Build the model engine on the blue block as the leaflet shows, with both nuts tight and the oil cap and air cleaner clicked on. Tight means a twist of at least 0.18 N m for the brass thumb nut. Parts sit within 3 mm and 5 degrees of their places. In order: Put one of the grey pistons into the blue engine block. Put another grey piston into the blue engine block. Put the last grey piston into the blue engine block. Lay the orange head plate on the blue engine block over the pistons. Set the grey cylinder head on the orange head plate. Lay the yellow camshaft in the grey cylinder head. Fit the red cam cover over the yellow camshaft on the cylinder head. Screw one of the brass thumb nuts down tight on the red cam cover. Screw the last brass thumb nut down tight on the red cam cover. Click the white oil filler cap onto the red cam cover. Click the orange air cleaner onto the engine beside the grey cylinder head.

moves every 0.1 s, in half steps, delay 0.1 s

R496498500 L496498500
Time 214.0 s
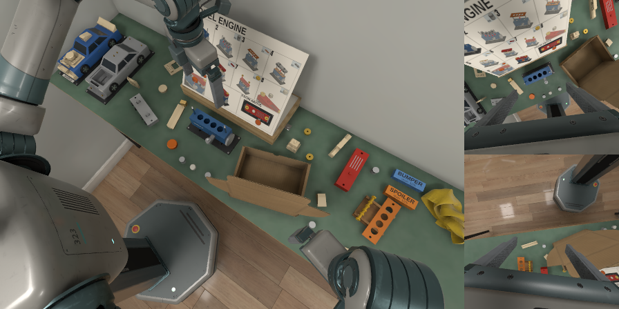C569 R533637238500600500438500578128e501551161 L471633348500600500563500422128e400580393

R496492500 L496494500
R496480500e503482506 L496482500e502486500
R498462502e503464506 L498464500e502468500
R498446502e503450506 L498446500e502452500
R496438500e501446506 L496438500e502446498
R496438500e502446504 L496438500e502448498
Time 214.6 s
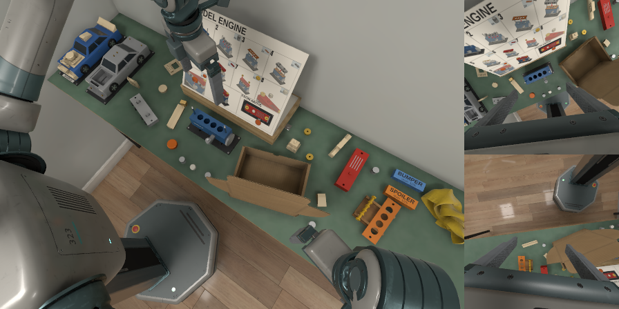C569 R533632239500600500438500578128e501546161 L471628348500600500563500422128e400575392

R496440500e501446506 L496442502e502450500
R498446500e503448506 L496446502e502452500
R498450500e503450506 L498450502e502452500
R496452500e503452506 L496452500e502454500
R496454500e505454507 L496456500e502456500
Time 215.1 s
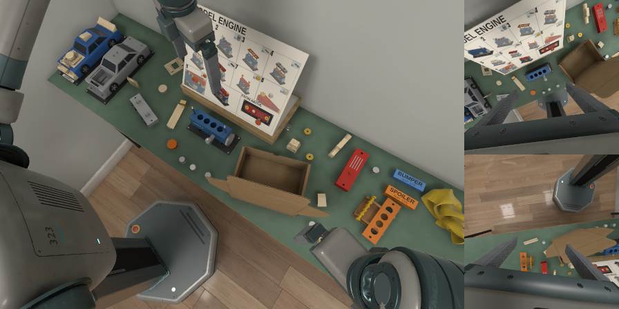C569 R533619239500600500438500578128e501535161 L471616348500600500563500422128e399563392

R496466500e507458507 L496466500e502464502
hold
hold
hold
hold
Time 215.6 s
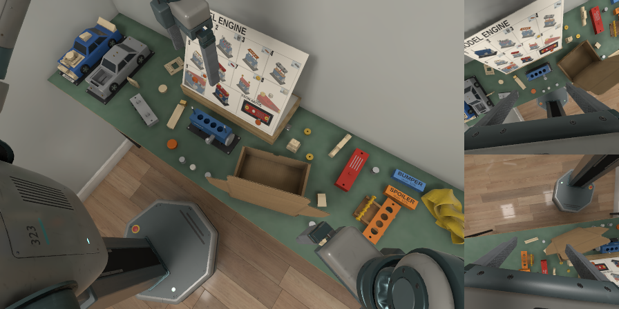C569 R533613238500600500438500578128e501527161 L471610348500600500563500422128e400556393

hold
hold
hold
R496496498
R499498492500502500500
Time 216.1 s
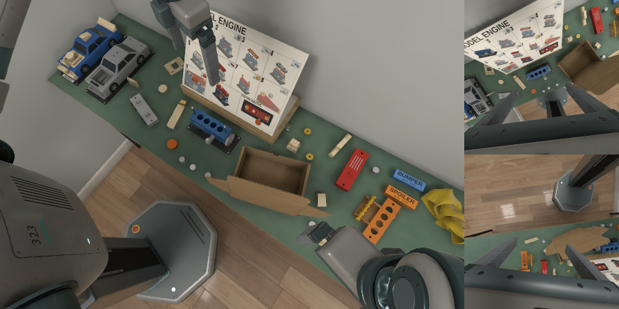C569 R533613238500600500438500578128e501527161 L471609348500600500563500422128e400556393

R502500482500506500500
R505504470500510498500
R508506461500512498500
R509510451500514500500e492518465
R508514444502516500500e490522461
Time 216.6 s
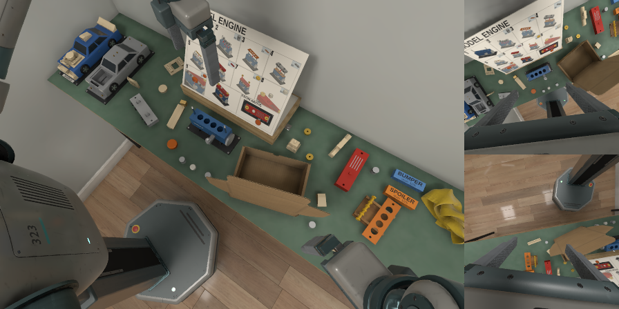C569 R534614233500600500442500582128e500530157 L471610348500600500563500422128e400556393

R508520439502518500500
R505526436502520502500
R505532432502520502500
R501540432502522504500
R497548431502522504500
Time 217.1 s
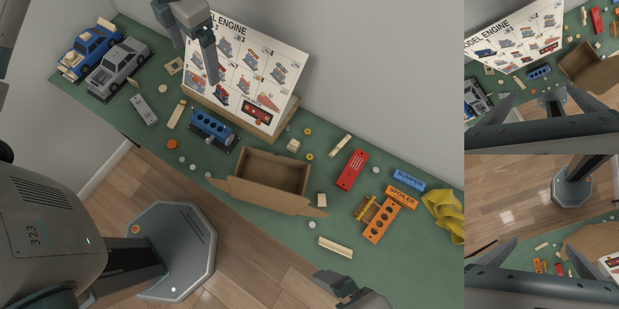C569 R536620219499600503455497589128e497538145 L471610348500600500563500422128e400556393

R490556437501522506500
R486562444501520508500
R483568452501518508500e496572457
R480574462503516510500e502586460
R475582471503514510500e506598462
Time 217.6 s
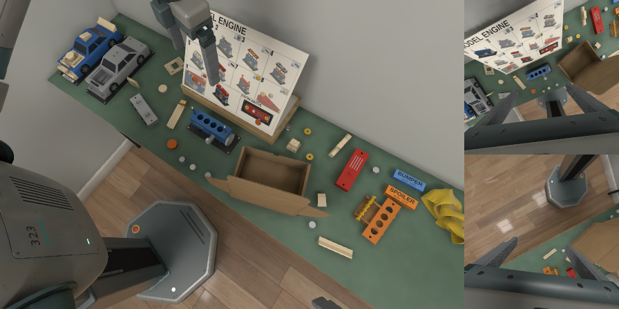C569 R535634206494600505470493595128e494552132 L471610348500600500563500422128e399556393

R470586483503512512500e513600473
R466586499501510512500e518606480
R465586512501506512500e525610491
R463584524501502510500e530608503
R462582534501500510500e533608509
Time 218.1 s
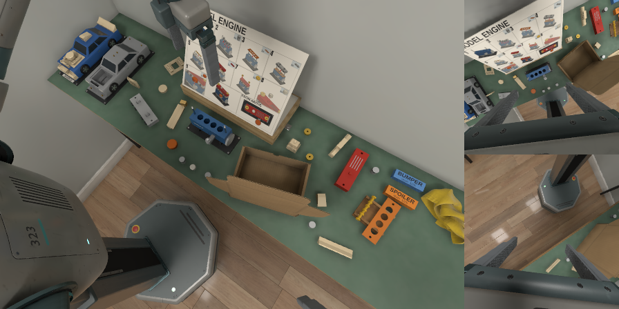C569 R529653205485599509478488597128e496573126 L471609348500600500563500422128e399556393

R461576544499498510500e538604522
R462568552499494508500
R462564558497492506500e546588541 Le504502498
R463558563498490504500e546578545
R465550565498488502500e548572557
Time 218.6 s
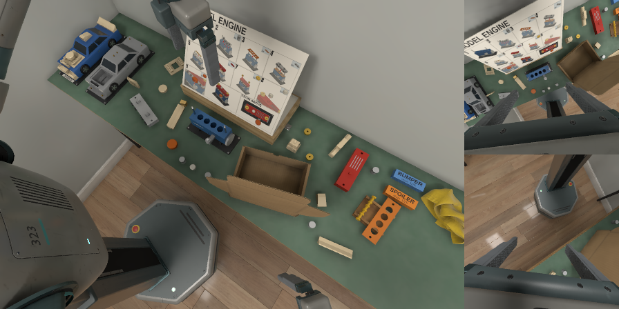C569 R521670215478597507476487596128e504594130 L471610348500600500563500422128e399556393

R467544565496486500500e550560561
R470536561496486500500e548548563
R472528559494486497500e548540565
R474522556494486495500e544532563
R479518550495486493500e542522565
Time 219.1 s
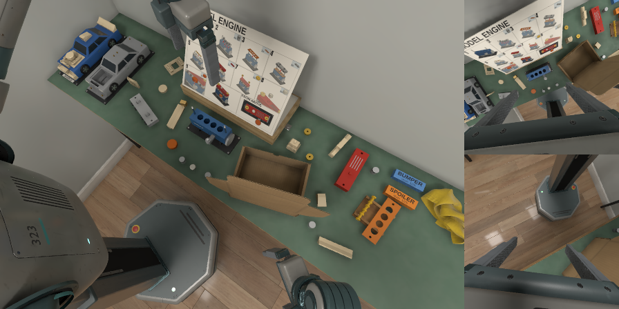C569 R515679229478598502466491594128e514607142 L471610348500600500563500422128e399556393

R483514545495486493500e536518556
R486512541495486493500e534512556
R488508535497488494500e529508551
R489506531497490494500e526502545
R491502525497492494500e522502540
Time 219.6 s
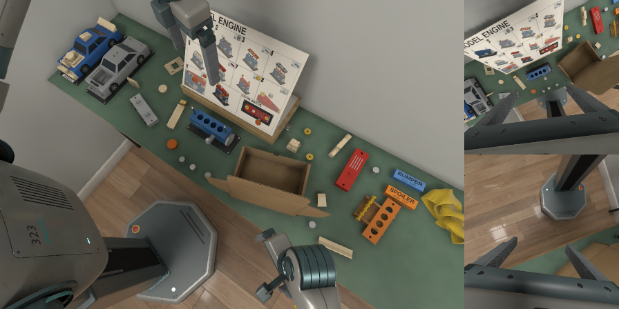C569 R512682238483598496456496590128e522610155 L471609348500600500563500422128e400556393

R492500519497494494500e519500534
R495500514496494496500e515500530
R495500510498496496500
hold
hold
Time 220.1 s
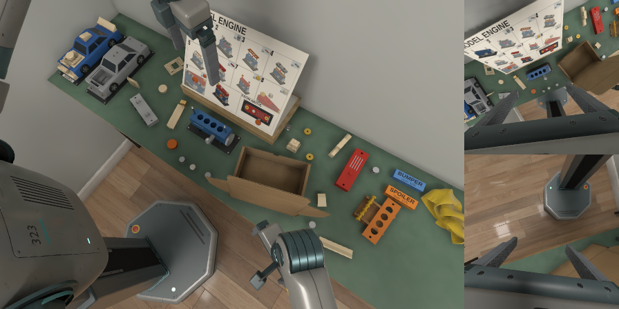C569 R511683242487599493452500588128e525610162 L471609348500600500563500422128e400556393

hold
hold
hold
R496496502
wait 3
R498470500500500500460 L481494506
R500440502500500500460 L465492512
R506402505500500500460 L433506527
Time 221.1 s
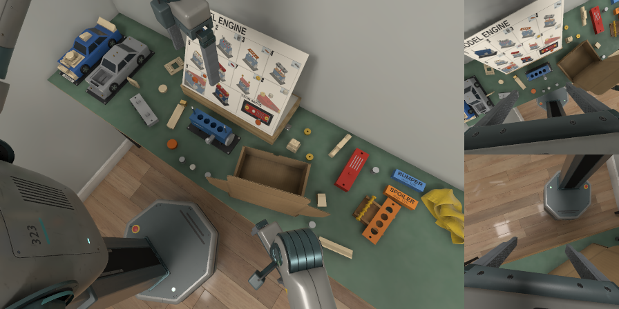C569 R511682242487599493452500588116e525610162 L470609348500600500563500422128e399556393

R511380507498502502460 L404528538
R527366513498504504462 L382554548
R544362521495506506500e520450536 L374570553e380552550
R565372531495506506500 L378582556e373556545
R584388539495508506500e528448561 L381590558
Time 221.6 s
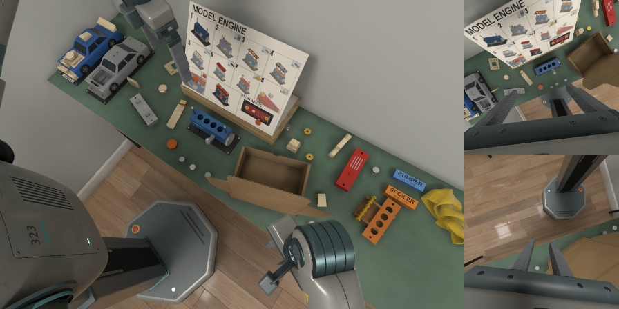C569 R516657244485599493454500589039e528601165 L451617357501600500563500422128e380562402

R602418549497508508500e529448569 L383592558
R615450558497510508500 L381590560
R620490565497510506500 L379584560500500500500
R620526569496510504500 L379578558
R612560566496508504500 L394572549
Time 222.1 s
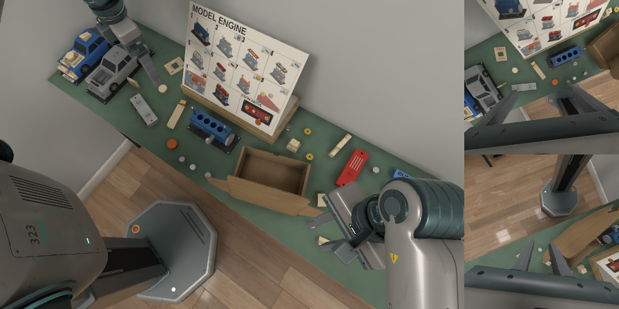C569 R538640255478597492460499592039e533592179 L425637370500600500562500422128e349577408

R602584563496508504500 L416566538
R587608555498508504500 L445558523
R568626545498508502500e508510579 L469546511
R538638526500506502500 L485528505
R508638505
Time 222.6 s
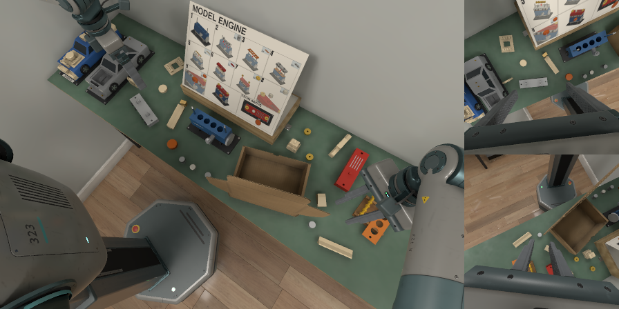C569 R559659269472595490466500594039e537598200 L408651378501600500562499422128e327587405

R472636483500502498500
R449628469
R441608464
R447590468
R464568478
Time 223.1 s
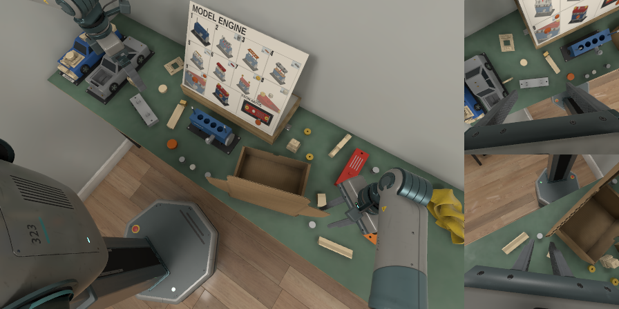C569 R554687267472596490468501595039e536608198 L407653378500600500562500422128e326588405

R479550488
R490526495
hold
hold
R498498498
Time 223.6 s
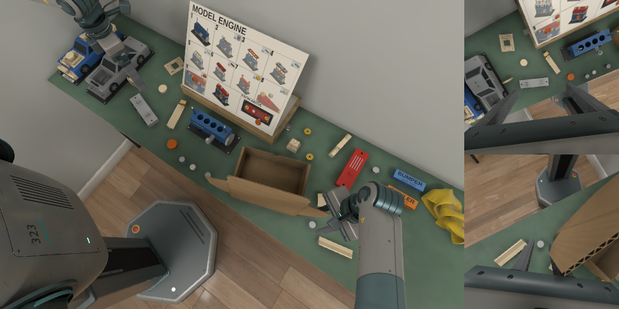C569 R550697264472596490468500595039e535612194 L407653378500600500563500422128e327588405

hold
hold
hold
L498498498
R500498496
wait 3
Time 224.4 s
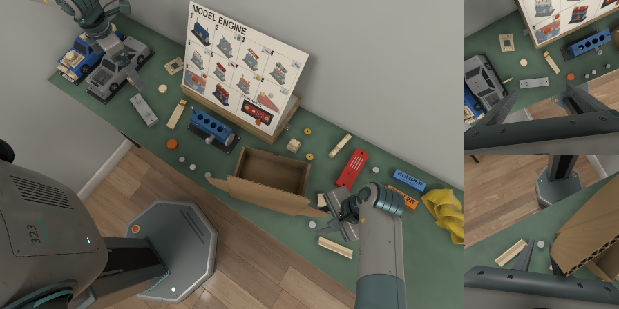C569 R550697263472596490468500595039e535612194 L407653378500600500563500422128e327588405

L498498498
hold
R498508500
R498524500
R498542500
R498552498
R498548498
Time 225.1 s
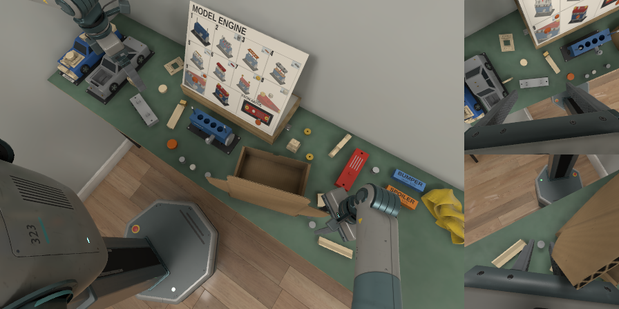C569 R550702264472596490468500595039e534614195 L407653378500600500563500422128e327587405

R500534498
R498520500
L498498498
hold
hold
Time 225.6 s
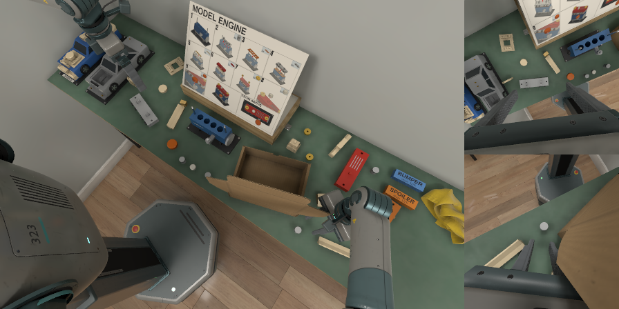C569 R550709264472596490468500595039e534618196 L407653378500600500563500422128e327587405

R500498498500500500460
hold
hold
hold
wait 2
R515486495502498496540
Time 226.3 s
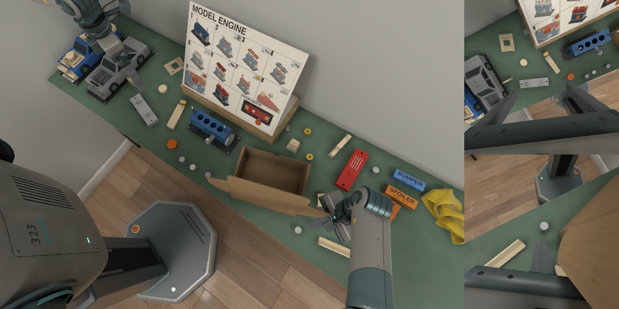C569 R550709264472596490468500595000e534618197 L407653378500600500563500422128e327587405

R533474491503494494500
R554458481505488488500
R566450469506482484500
R562454448508478481500
R548464428510476477500
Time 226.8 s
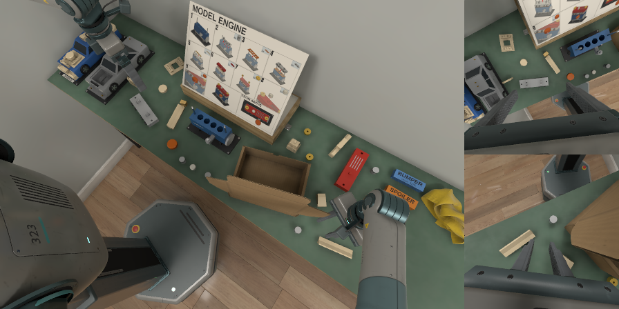C569 R560702260480598491460500592040e534614194 L407653378500600500563500422128e327587405

R520476418512474477500
R494482421514474477500
R463486446514474479500
R440488478514474479500
R422492514514472479500
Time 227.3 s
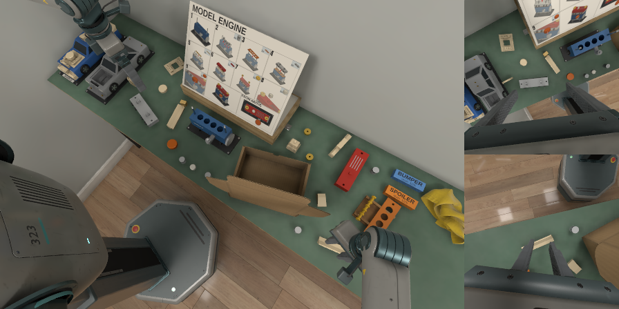C569 R561697245498600499443500582040e530609172 L407652378500600500563500422128e327587405

R416496540516472480500
R414502558518474482500
R419508564516476484500
R432516557513482489500
R449524545509486493500
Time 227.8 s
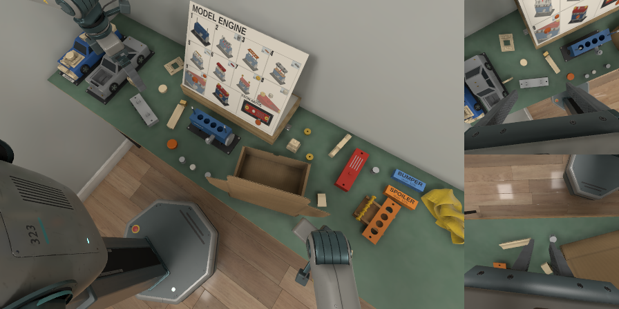C569 R543697255512599512428501569040e527610165 L407653378500600500563500422128e327587405

R471532525506492497500
R487536511
R496540502
R498538498
R498528498
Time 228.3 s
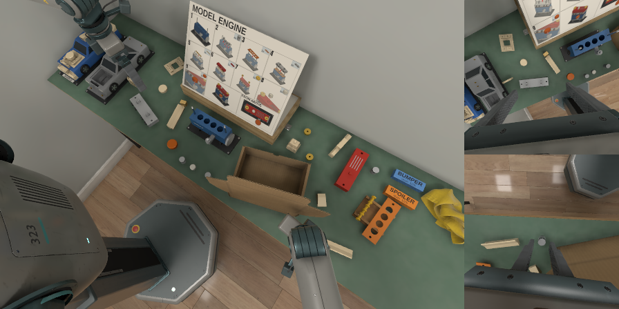C569 R538705260514598516425500566040e527614167 L407653378500600500562500422128e327587405

R498518498
R500508500
hold
hold
hold
R498498498500500500460
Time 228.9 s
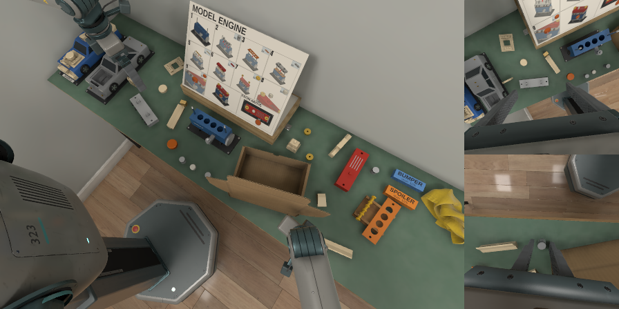C569 R539709260514598516425500566040e527616168 L407653378500600500563500422128e327587405

hold
hold
R498498500
hold
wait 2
R498464498
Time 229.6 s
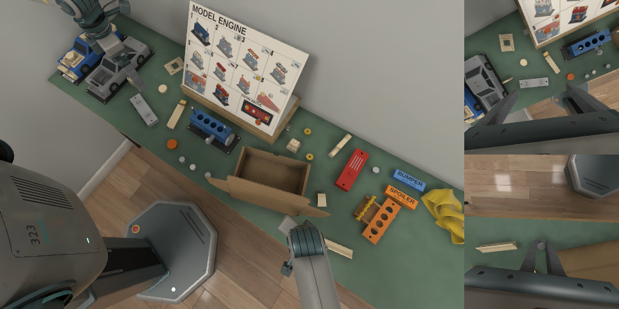C569 R538709260513598516425500566021e527616168 L407653378500600500563500422128e327587405

R496428500
R492386499
R486362499e505442488
R480346500e507434493
R474342501500502500500
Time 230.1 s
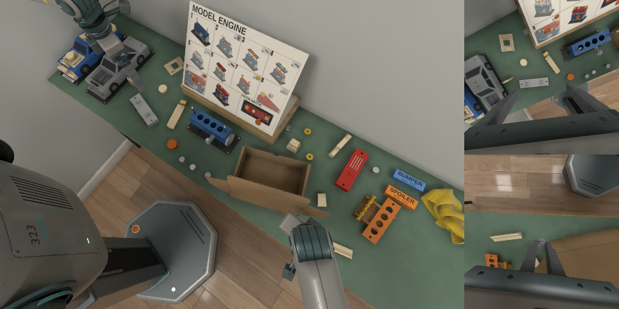C569 R537689260514598516425500566021e527610165 L407653378500600500563500422128e327587405

R464342502500508500500
R453342505500514502500
R443346510498520502500
R432352513498524502500
R419360522498528502500e527436569
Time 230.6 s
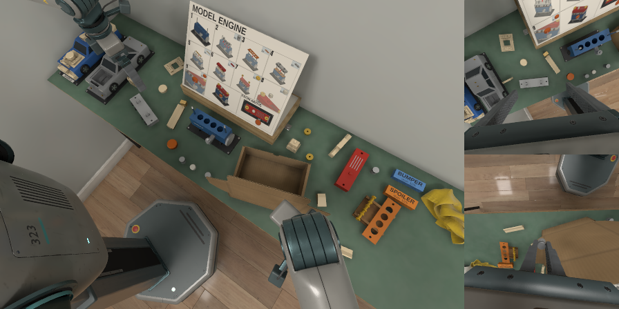C569 R528655261515598515431500572021e529597166 L407653378500600500563500422128e327588405

R410368531500532500500e529428589
R403382548500534500500e530420620
R397400568498536502500e529420650
R402428596498538502500e522426679
R411456620500540502500e503416689
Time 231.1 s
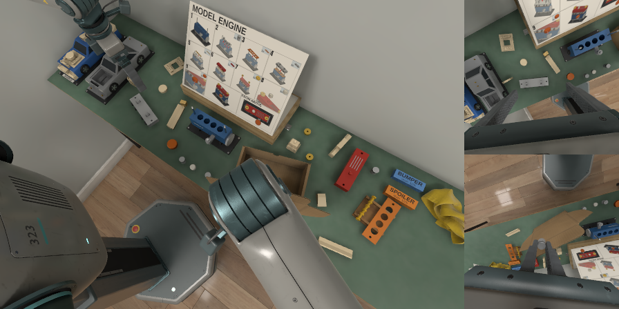C569 R508629271518598510451500587021e535581187 L407653378500600500563500422128e327587405

R426490635500540500500e488430692
R439514643502540500500e479458683
R447538641502540500500e474494676
R453556640502540500500e467518667
R454570636502540500500e460532659
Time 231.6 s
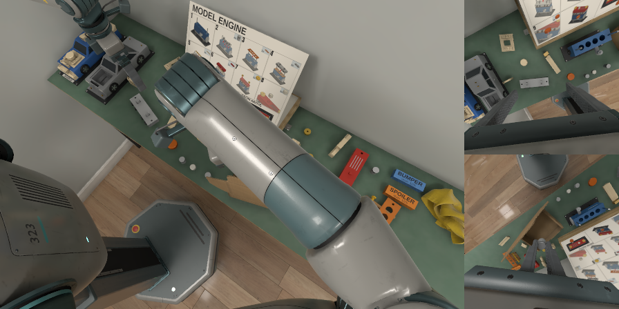C569 R494629301520598503480501598021e533568228 L407653378500600500563500422128e327587405

R452576632504538500500
R447584625504536500500
R442592619504534498500
R440600611504532498500
R441608603502530498500
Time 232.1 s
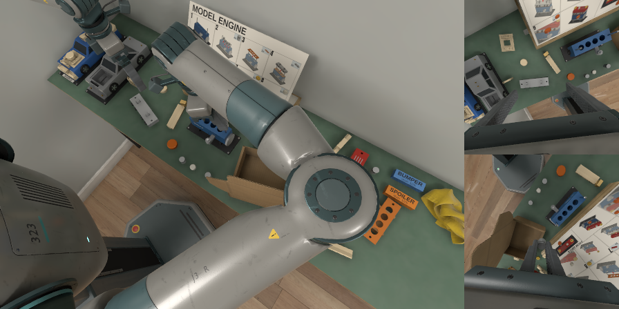C569 R482647330521598497509501600021e522576262 L407653378500600500563500422128e327587405

R444618591502526500500
R448626579504522500500
R460624560504514500500
R472614541
R484592520
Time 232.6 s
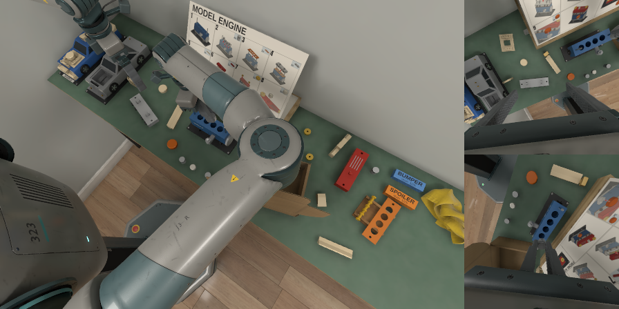C569 R471673348520598493526501597021e507593283 L407653378500600500563500422128e327587405

R491570509
R498542500
hold
hold
hold
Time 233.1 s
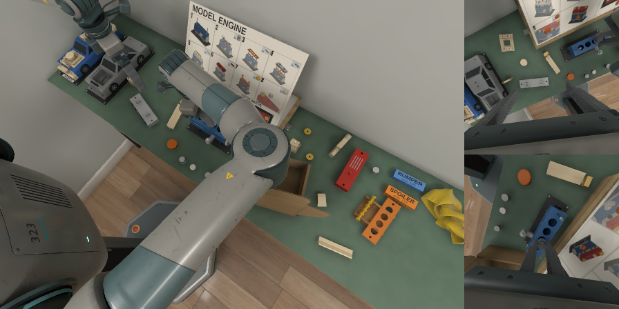C569 R469685350520598495526500597021e504602286 L407653378500600500562500422128e327587405

hold
hold
hold
R500498496
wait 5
R498502498
R498506498
R498508496
R498508496
R498508496
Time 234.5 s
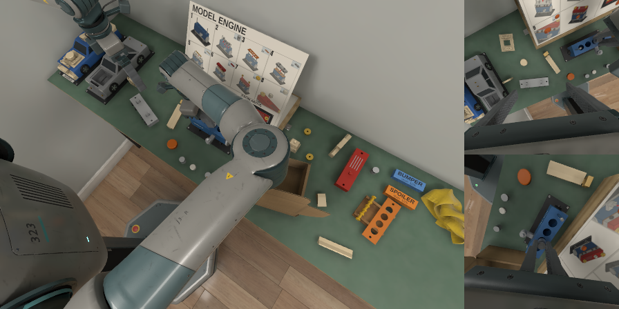C569 R469686350520598494526500597021e504603286 L407653378500600500563500422128e327587405

R500510498
R500510498
R500508498
R498504498
hold
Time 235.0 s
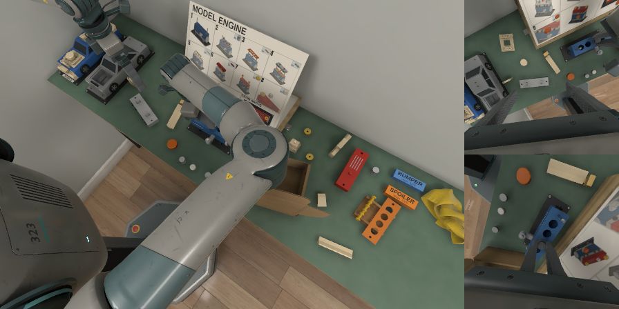C569 R469688350520598494526500597021e504604286 L407653378500600500563500422128e327587405

hold
hold
R500498496500500500513
hold
hold
hold
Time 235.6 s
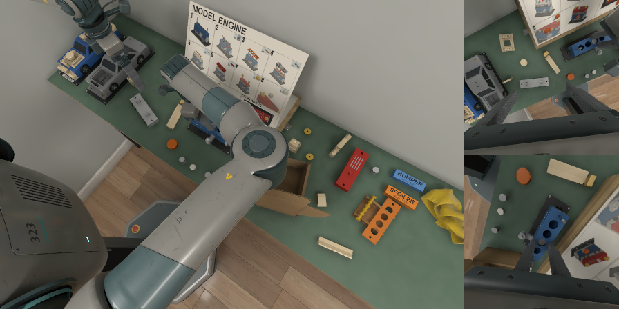C569 R469688350520598494526500597034e504604286 L407653378500600500563500422128e327587405

hold
hold
R505476492
R516452486 L501496494500500500460
R542428466502500502500 L509490487500500500460
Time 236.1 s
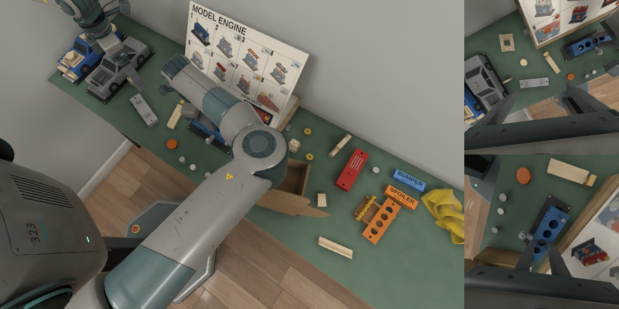C569 R469688350520598494526500597034e504604285 L407653378500600500563500422128e327587405

R570420447501500506500 L523488474500500500460e535486508
R596424429503500512500 L545502452500498500460
R610434423504500517500 L567522431500496500466
R621442422504502519500 L581550414500492500500
R624446426504502519500 L584570406500490500500
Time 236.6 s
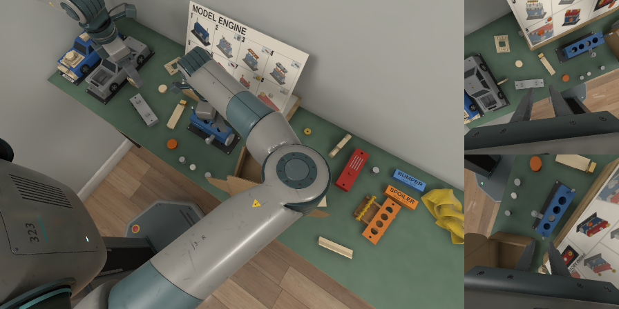C569 R485672339514599496526500597034e519595269 L414653372500600500563500423040e337586408

R624448430504500519500 L576586401500488500500e648538505
R619452436504500517500 L567594400500486500500
R607468441503500510500 L555598397500486498500
R590486449501500506500 L545598390500486498500
R562510464 L536592385500488498500
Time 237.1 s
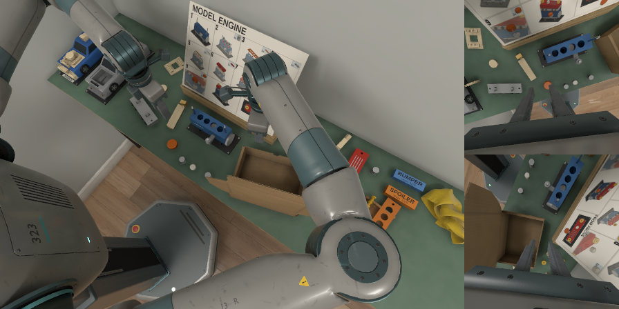C569 R512662325501600500526500597034e532591242 L431672351499600500570501429040e370594408

R534522479 L528584382498490498500e623574458
R513522491 L519574395498494498500
L513566415
L506556446
L501546470
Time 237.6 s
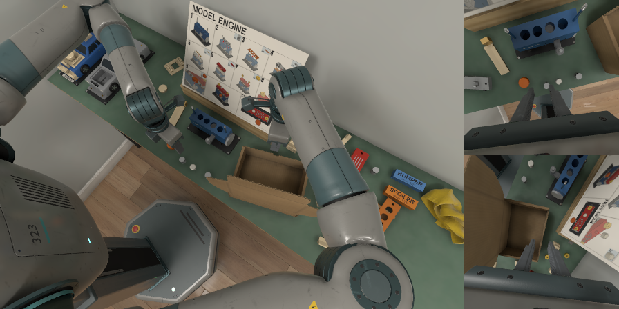C569 R520665320500600500526500597034e534593236 L437691328500600500575500434040e395610400

L499528488
hold
hold
hold
hold
hold
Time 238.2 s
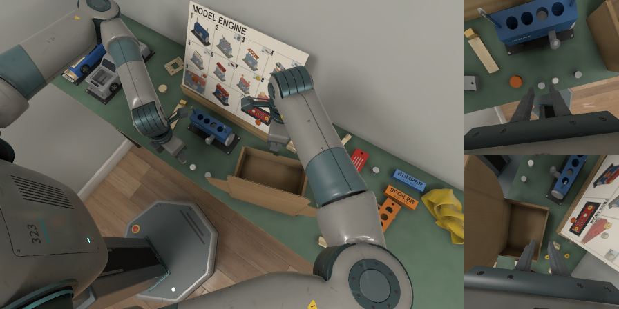C569 R520665320500600500526500597034e534593236 L438697324500600500575500434040e398616398

hold
R496498500
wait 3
L498516498
L496534498
L496548498
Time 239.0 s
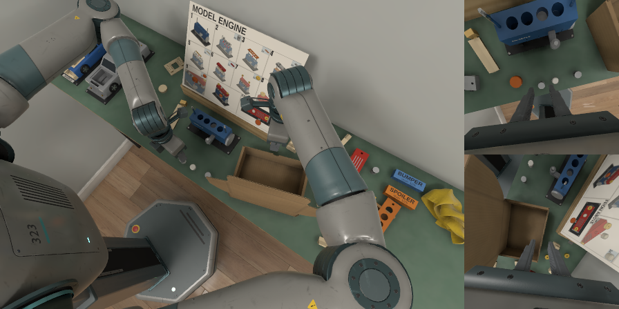C569 R520665320500600500526500597034e534593236 L438697324500600500575500434040e398616398

L496550498
L498542498
L498530498
hold
hold
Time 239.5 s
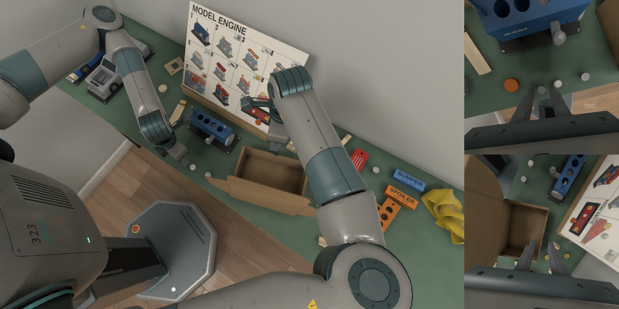C569 R520665320500600500526500597034e534593236 L437707324500600500575500434040e397623396

hold
L498500498500498500461
hold
hold
hold
